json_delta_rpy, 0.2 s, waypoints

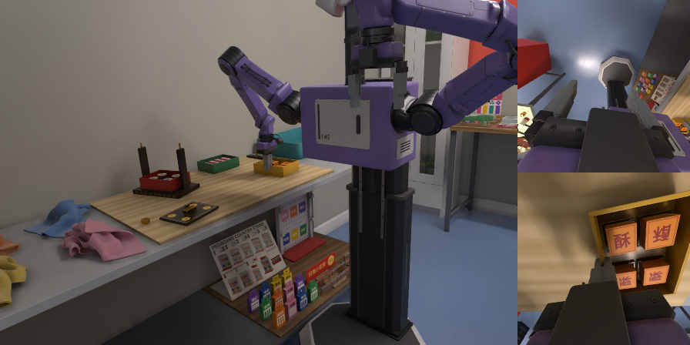R -44 -515 54, 0 0 -100, -99 -14 0, 4. L 350 240 409, 0 0 -100, 0 -100 0, 94. Base. Camera 1107 660 510, -65 -70 -28, -72 69 -8

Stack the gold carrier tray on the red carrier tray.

{"right": {"position": {"x": 1.3, "y": -0.8, "z": 13.9}, "rotation": {"roll": 0.0, "pitch": 0.0, "yaw": -0.2}, "grip": 0.00}, "left": {"position": {"x": 0.1, "y": -0.1, "z": 0.0}}}
